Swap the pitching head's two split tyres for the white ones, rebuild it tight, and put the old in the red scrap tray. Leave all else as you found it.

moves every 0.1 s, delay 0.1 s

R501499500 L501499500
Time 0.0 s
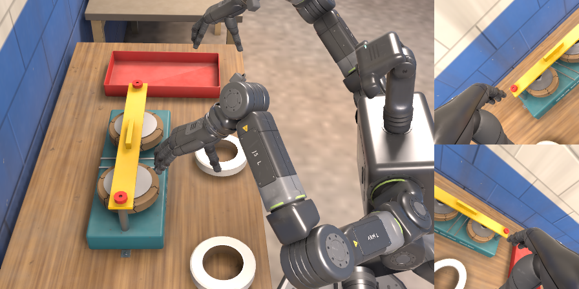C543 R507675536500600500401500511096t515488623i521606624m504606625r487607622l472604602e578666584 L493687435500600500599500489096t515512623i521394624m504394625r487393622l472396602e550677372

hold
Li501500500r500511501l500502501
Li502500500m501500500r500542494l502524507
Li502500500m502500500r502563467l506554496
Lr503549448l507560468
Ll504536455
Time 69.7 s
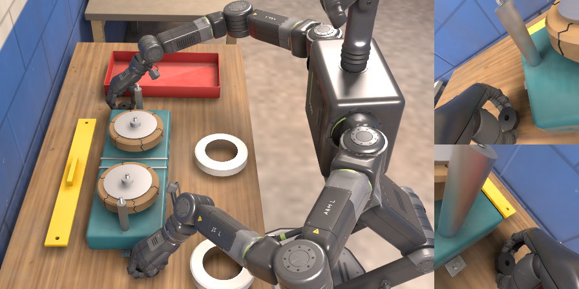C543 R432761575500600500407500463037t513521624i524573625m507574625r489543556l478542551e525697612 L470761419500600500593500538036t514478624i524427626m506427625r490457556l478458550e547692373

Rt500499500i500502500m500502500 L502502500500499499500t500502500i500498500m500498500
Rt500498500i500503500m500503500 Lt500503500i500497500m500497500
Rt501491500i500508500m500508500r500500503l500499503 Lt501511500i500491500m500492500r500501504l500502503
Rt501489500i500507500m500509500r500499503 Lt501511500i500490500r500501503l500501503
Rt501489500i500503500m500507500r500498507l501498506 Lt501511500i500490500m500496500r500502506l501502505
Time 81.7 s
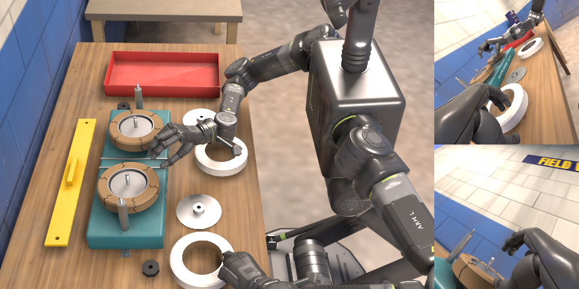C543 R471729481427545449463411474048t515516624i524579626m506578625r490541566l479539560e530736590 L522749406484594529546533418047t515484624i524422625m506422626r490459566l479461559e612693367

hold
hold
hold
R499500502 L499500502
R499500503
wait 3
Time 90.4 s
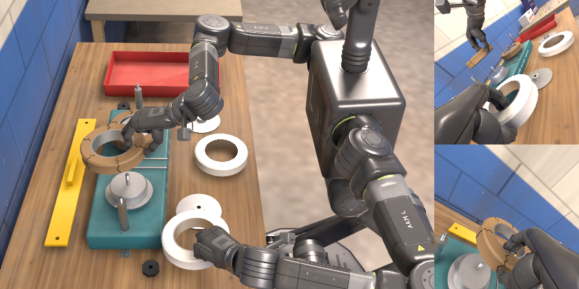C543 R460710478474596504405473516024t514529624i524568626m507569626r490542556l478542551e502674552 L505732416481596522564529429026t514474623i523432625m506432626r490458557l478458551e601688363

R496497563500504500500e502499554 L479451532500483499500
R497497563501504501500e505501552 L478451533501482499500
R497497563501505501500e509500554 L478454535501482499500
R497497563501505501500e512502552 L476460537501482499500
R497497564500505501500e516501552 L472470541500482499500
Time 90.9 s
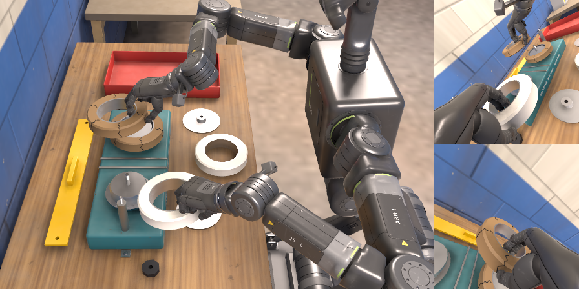C543 R458710508475597506406474523024t514529624i524568626m507569626r490542556l478542551e505675578 L494712431479597514583525450026t514474623i523432625m506432626r490457556l478458551e582683362

R497497564500504501500e520503553 L469482546500482500500
R496498563500504501500t506532487i497480493r500501499e523502550 L467491549500482500500
R496497562501504501500e525503546 L467495549500482500500
R497497563501505501500e528503545 L466496549500482499500
R497497563501505502500e531505544 L467498549500483500500
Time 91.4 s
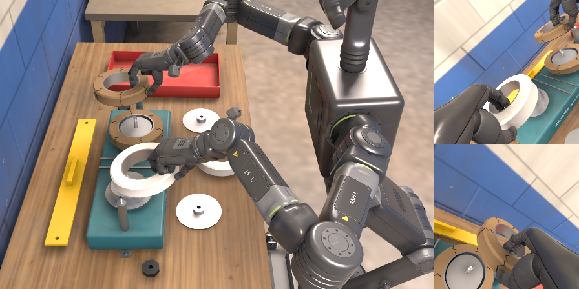C543 R456710539475597508408474529024t516529624i524568626m506568626r490543556l478542551e517676603 L477707454479598507595522476026t514474623i523432625m506432626r490457556l478458551e546672374

R498498562500504502500e532508539 L471506543500483500500
R497498562500504502500 L479519533499484500500
R498502561501505501500 L487527520499486500500t505470489m499519491
R497508560501505501500 L493528511500489500500
R497517556501505501500 L497519504500493501500
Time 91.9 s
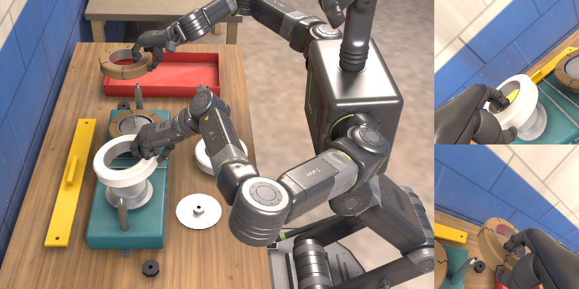C543 R454712569476596510411474536024t517529624i524568626m506568626r490543556l478542551e533681620 L467717469480598500598520499026t515474623i523432625m506432626r490457556l478458551e525671392

R497526552501504502500 L500508501
R498533549501504501500 L501500499500499502500
R499536549500504501500e525510514 L501497499
R498535548500505501500e521507511
R498534548501505502500
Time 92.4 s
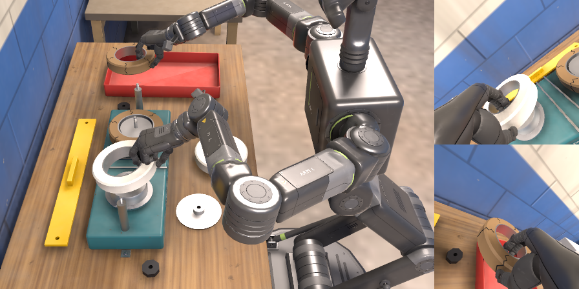C543 R452728594476597511413474543024t517529624i524568626m506568626r490543556l478542551e547686629 L467720469480598499598520502026t515474623i523432625m506432626r490457556l478458551e523673393

R498535546501505502500t502532486
R498535543501504502500
R499533532501503501500
R500529517501502501500
R501526505
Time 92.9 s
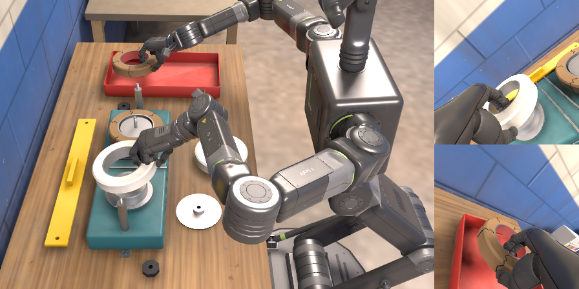C543 R451746613477596513416474548024t516529624i524568626m506568626r490543556l478542551e552690631 L467720469480598499598520502026t515474623i523432625m506432626r490457556l478458551e523673393

R501524500
R502522499
R502519499
R502514499
Re496500498
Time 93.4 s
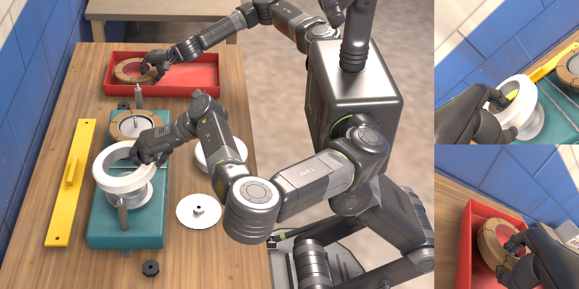C543 R451758613477596513416473548024t516528624i524568625m506567625r490543556l478542551e551694630 L467720469480598500598520502026t515474623i523432625m506432626r490457556l478458551e523673393

R501502499500501500500t501517495i499491498m500491497
R501501499t500501500i500501500m500500501
Rt500499500m500501500
Rt500499500i500502500m500502500
Rt500499500i500502500m500502500
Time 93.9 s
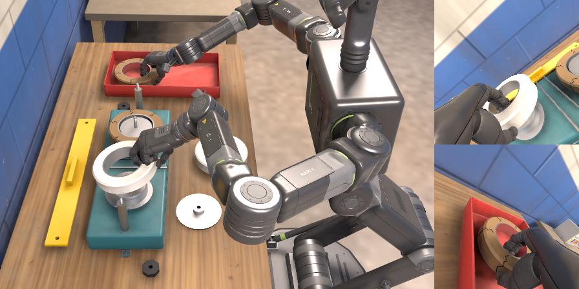C543 R451758613477596514417473549028t515526624i524570626m507569626r490543556l478542551e550694630 L467720469480598500598520502026t515474623i523432625m506432626r490457556l478458551e523673393

Rt500498500i500502500m500502500
Rt500490500i500507500m500507500r500499504l500499503
Rt500488500m500507499
Rt500487500i500503499m500504499r500498507l501498506
Rt500489501
Ri500499500r500499505l500500503
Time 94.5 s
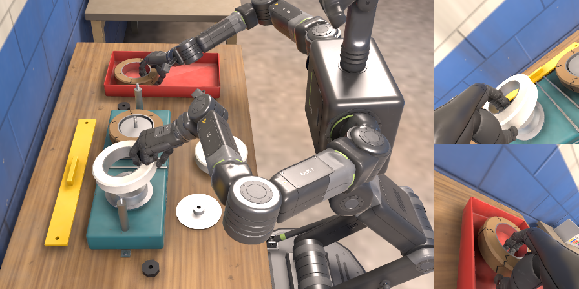C543 R451758613477596514417473549043t515519623i524577625m507577625r490541562l478540556e550694630 L467720469480598500598520502026t515474623i523432625m506432626r490457556l478458551e523673393

Rt499492501r500500502l500500502 L501497498
Rr500500502
hold
Rl501500501
hold
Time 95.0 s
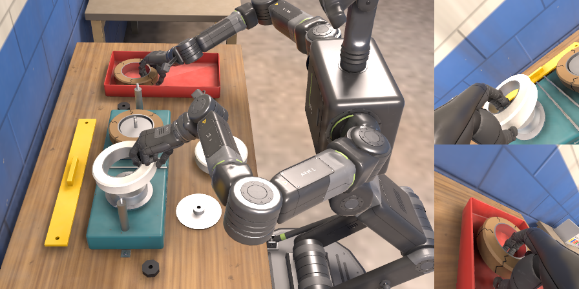C543 R451758613477596513417473549045t515516624i524576625m507577625r490540566l479539559e550693630 L467720469480598500598520502026t515474623i523432625m506432626r490457556l478458551e523673393

hold
R502489500500499500500t499492500i500502500m500502500 L500510499499499503500
R502474499500498501500 L500522499499497504500
R503459494500494507500t500497500 L501526499
R506455486501489512500t501504500 L502519499
R511462474501485514500t501506500 L504511499500500502500
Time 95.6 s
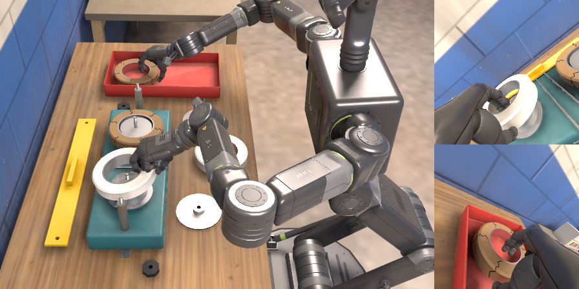C543 R451748612472595512416469544053t514510624i524578625m507579625r490540566l479539560e556691632 L466728469478598498597522505026t515474624i523433625m506432626r490457556l478458551e522678394

R514471462501484515500 L505508499t503470489i498516495
R516480452500484515500 L504506499500500502500
R516484446500484515500 L503507499500500503500
R517486444500484514500 L503508499500500504500
R517486443500484515500 L503508499500500504500
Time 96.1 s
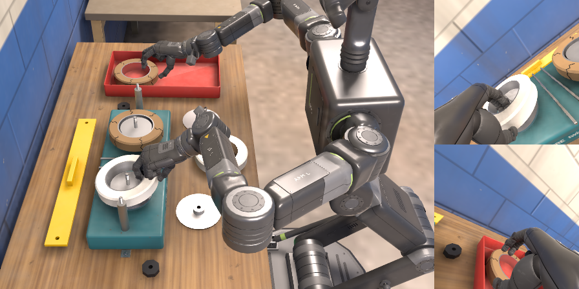C543 R456736591447585503418448522048t515515624i524578625m507579625r490540566l479539560e562691634 L467733469476597498597524505026t515474623i523432625m506432626r490457556l478458551e522682394

R517487444500484515500e495504498 L502509499500500504500e499504501
R517487445500484515500 L502509500500500504500
R516486446501484515500 L502505500
R516487446501484514500 L502501500500500501500t502477493i499512496m499514494
R516487445500484515500 L501500499t500492498i500504499m500505498
